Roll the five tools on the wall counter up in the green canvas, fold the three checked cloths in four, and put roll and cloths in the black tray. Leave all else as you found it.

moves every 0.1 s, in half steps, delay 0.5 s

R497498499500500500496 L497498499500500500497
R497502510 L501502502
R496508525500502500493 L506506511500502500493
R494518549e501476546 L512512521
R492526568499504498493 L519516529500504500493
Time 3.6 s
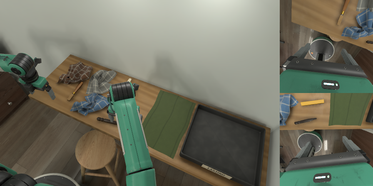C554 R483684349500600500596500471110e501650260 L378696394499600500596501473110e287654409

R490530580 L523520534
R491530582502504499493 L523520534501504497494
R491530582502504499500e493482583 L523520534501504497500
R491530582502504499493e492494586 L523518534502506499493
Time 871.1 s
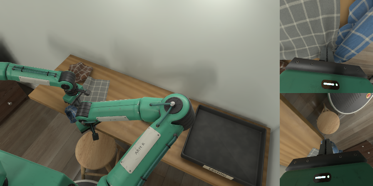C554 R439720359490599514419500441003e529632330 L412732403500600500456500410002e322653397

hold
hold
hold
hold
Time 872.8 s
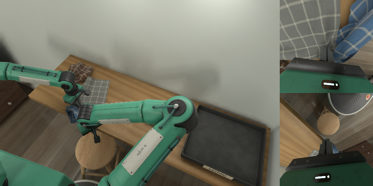C554 R442720356490598514419500441003e531632328 L412732403500600499456499410002e322653397

R503500490
R503498490
R503498490 L497504499
R504498492
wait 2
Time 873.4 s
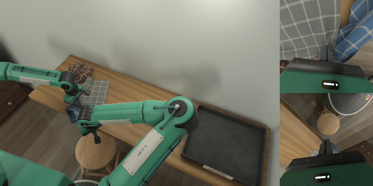C554 R442720356490598514419500441003e532632328 L413732403500600499456499410002e322653397

hold
hold
R502498495
R502498493
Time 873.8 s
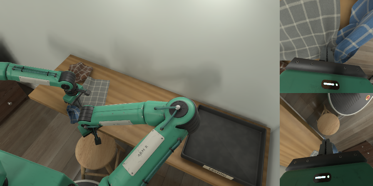C554 R443720355490598514419500441003e532632327 L413732402500600499456499410002e322654397

R504498492
R504498492
R504498492
R504498492
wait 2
R502498493
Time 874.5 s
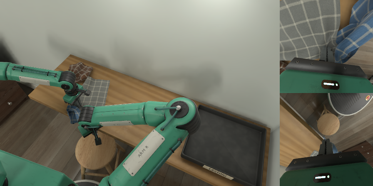C554 R443720354490598514419500441003e533632327 L413732402500600499456499410002e322654397

hold
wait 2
R504498492
hold
R505498490
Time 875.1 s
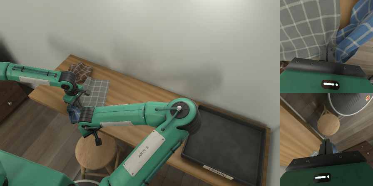C554 R443720354490598514419500441003e533632326 L413732402500600499456499410002e322654397

R505498490
R505498490
hold
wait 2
R504498492
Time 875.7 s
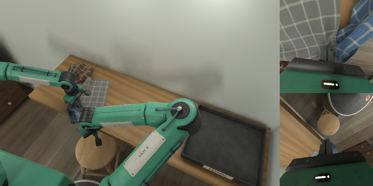C554 R443720353489598515419500441003e533632326 L413732402500600499456499410002e322654397

R505498490
hold
R505498490
R505498490
R505498490
hold
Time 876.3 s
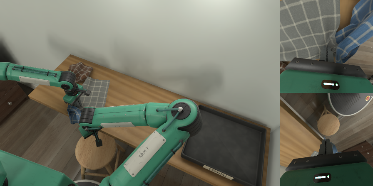C554 R444721353489598515419500441003e534632325 L413732402501600499456499410002e322654397

hold
R503498490
R504498488
hold
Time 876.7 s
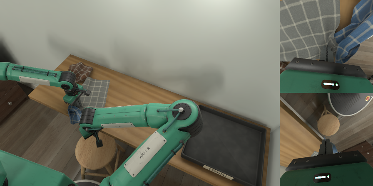C554 R444721352489598515419500441003e534632325 L413732402501600498456499410002e322654397

R507498489
R506498487
hold
hold
R505496490
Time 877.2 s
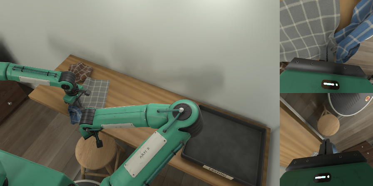C554 R444721352489598515419500441003e535632325 L413732402501600498456499410002e322654397

hold
hold
R496498495497498497500e492494507 L492502507504500501500
R490496501497496497500e483488512 L492500507504500499500
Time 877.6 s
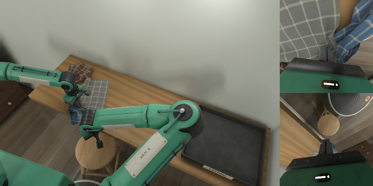C554 R445721351489598515419500441003e535632324 L413732402501600498456499410002e322654397

R483494512497492497500 L492496507501500497500
R480494522497490497500 L494492506501500496500
R484496527497490497500 L498488505500502494500
R492496530497490497500 L499484503498502494500
R505498532497484497500 L502480499495500493500
R516500533497480497500 L505478502493500492500
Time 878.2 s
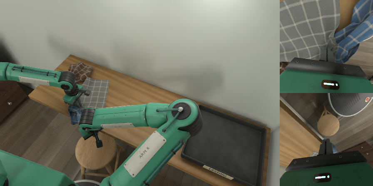C554 R444720352490598514420500440003e533631326 L413732402502600498457499410002e322654397

R527502539497478497500 L506474506491500493500
R533502546496476495500 L508472512489498493500
R536504549496474495500 L510472516488498491500
R537504551496474495500 L510476518488500491500
